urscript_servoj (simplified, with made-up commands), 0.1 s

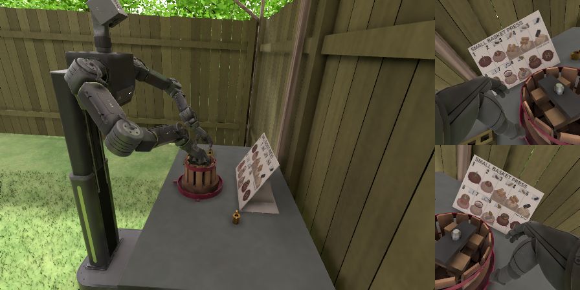R joints 50 38 -86 108 17 -62 94, 484 -67 200, 1 25 -97, 100 -9 -1, 66, tips 12 -1 104, 20 78 105, 5 78 105, -8 34 55, -18 33 50. L joints 55 50 -93 109 18 -51 96, 485 142 193, 1 -26 -96, -100 -9 2, 66, tips 13 1 104, 20 -79 105, 5 -78 105, -8 -34 55, -18 -33 50. Torso joints 923. Base. Camera 581 -1043 715, -1 92 -39, 100 3 5
right: servoj([0.8721, 0.6654, -1.5009, 1.8767, 0.2919, -1.0886, 1.6436])
right: rq_move(45)
right: set_thumb([0.012, -0.001, 0.104])
right: set_index([0.020, 0.078, 0.105])
right: set_middle([0.005, 0.078, 0.105])
right: set_ring([-0.008, 0.034, 0.055])
right: set_little([-0.018, 0.033, 0.050])
left: servoj([0.9632, 0.8711, -1.6297, 1.9037, 0.3182, -0.8856, 1.6815])
left: rq_move(45)
left: set_thumb([0.013, 0.001, 0.104])
left: set_index([0.020, -0.079, 0.105])
left: set_middle([0.005, -0.078, 0.105])
left: set_ring([-0.008, -0.034, 0.055])
left: set_little([-0.018, -0.033, 0.050])
set_torso([0.923])
set_base([0.000, 0.000, 0.0000])

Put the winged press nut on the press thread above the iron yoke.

right: servoj([0.8785, 0.6690, -1.4963, 1.8886, 0.3013, -1.0999, 1.6393])
right: set_thumb([0.013, 0.000, 0.105])
right: set_index([0.020, 0.079, 0.105])
right: set_little([-0.018, 0.033, 0.049])
left: set_thumb([0.012, 0.001, 0.104])
set_base([0.000, 0.000, -0.0001])
